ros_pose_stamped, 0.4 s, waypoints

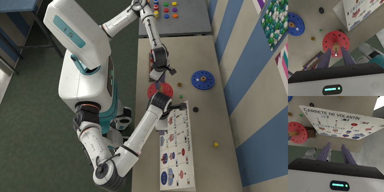R 379 -249 315, 0 0 -100, -8 -100 0, 48. L 393 45 226, 0 0 -100, -58 -82 0, 44. Base. Camera 358 -588 1226, -5 49 -87, 100 -4 -8
right_pose: {position: {x: 0.3793, y: -0.2492, z: 0.3148}, orientation: {x: 0.999, y: -0.039, z: 0.001, w: 0.001}}
right_gripper: {position: 0.0482}
left_pose: {position: {x: 0.3929, y: 0.0451, z: 0.2258}, orientation: {x: 0.953, y: -0.303, z: 0.000, w: 0.001}}
left_gripper: {position: 0.0439}
base: {forward: 0.0000, left: 0.0000, turn_left: 0.000}

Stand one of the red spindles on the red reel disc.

right_pose: {position: {x: 0.3791, y: -0.2493, z: 0.3148}, orientation: {x: 0.999, y: -0.039, z: 0.001, w: 0.001}}
left_pose: {position: {x: 0.3864, y: 0.0785, z: 0.2901}, orientation: {x: 0.953, y: -0.303, z: -0.001, w: 0.000}}
base: {forward: 0.0000, left: 0.0001, turn_left: 0.000}
